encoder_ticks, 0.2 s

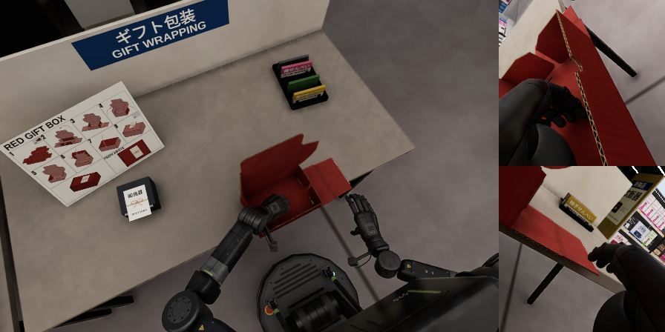R joints -29 31 -35 114 -71 -55 97, 278 -220 771, 51 -13 -85, 82 -21 53, 96, tips 15 -25 116, 21 119 117, 4 119 117, -13 119 114, -28 116 93. L joints 51 34 -84 93 70 -39 -35, 407 40 798, 15 0 -99, -8 100 -2, 62, tips 15 -6 124, 21 -82 125, 4 -86 125, -12 -86 122, -27 -89 109. Torso joints 369. Base. Camera 234 237 1818, 34 -18 -92, -44 -90 1
1721,2400,1645,3340,1242,1425,3151,96,15,-25,116,21,119,117,4,119,117,-13,119,114,-28,116,93,2632,2439,1091,3104,2845,1609,1655,62,15,-6,124,21,-82,125,4,-86,125,-12,-86,122,-27,-89,109,369,0,0,2048

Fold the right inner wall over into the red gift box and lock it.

1723,2399,1645,3338,1244,1426,3150,96,15,-27,115,21,121,115,4,121,116,-13,121,112,-28,117,92,2625,2428,1082,3081,2834,1607,1654,66,15,-8,125,22,-91,126,4,-85,125,-12,-86,122,-27,-89,109,368,0,0,2048
